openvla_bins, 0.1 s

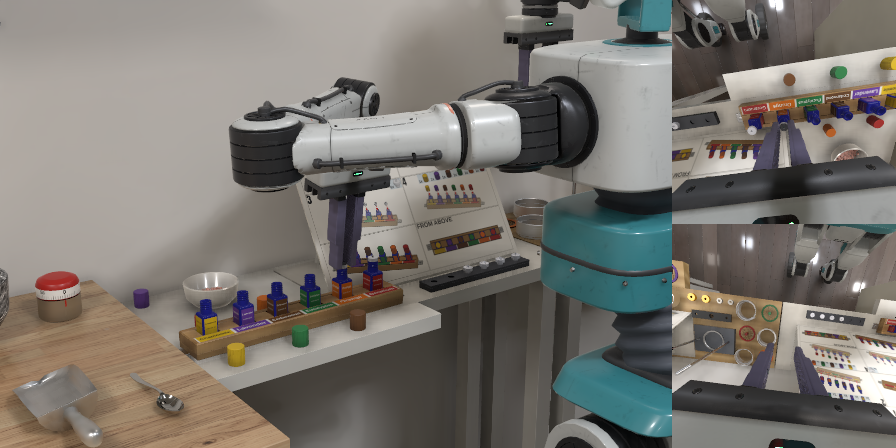R 368 -216 1703, 2 96 29, -84 17 -52, 38. L 10 55 1463, -6 92 40, -83 17 -53, 15. Base. Camera 554, -2 -96 -29

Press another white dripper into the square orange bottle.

128 128 128 128 128 128 76 128 129 128 128 128 128 0 128 128 128
